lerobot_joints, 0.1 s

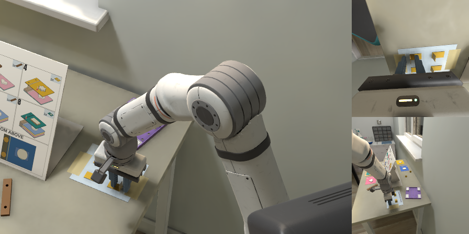R joints -16 27 118 -1 34 70, 501 122 804, 1 0 -100, 81 59 0, 22. Torso joints 401. Camera -157 452 1933, 53 -38 -76, -51 -86 7
{"j1.pos": -15.6, "j2.pos": 27.0, "j3.pos": 118.5, "j4.pos": -0.6, "j5.pos": 34.1, "j6.pos": 70.1, "grip.pos": 20, "t1.pos": 401.1}

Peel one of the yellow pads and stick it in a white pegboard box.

{"j1.pos": -15.6, "j2.pos": 27.3, "j3.pos": 118.6, "j4.pos": -0.6, "j5.pos": 33.7, "j6.pos": 70.0, "grip.pos": 1, "t1.pos": 401.1}
